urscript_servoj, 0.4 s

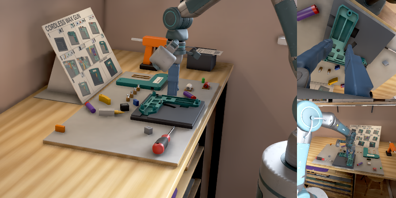R joints 27 23 105 5 55 -37, 489 -216 74, -1 9 -100, -11 99 9, 39. Torso joints 116. Base. Camera 201 1349 628, 22 -91 -35, -97 -25 5
servoj([0.4762, 0.4029, 1.8258, 0.0944, 0.9601, -0.6433])
rq_move(146)
set_torso([0.116])
set_base([0.000, 0.000, 0.0000])

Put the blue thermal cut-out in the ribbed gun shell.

servoj([0.3924, 0.4672, 1.6810, -0.0292, 1.0487, -1.2134])
rq_move(218)
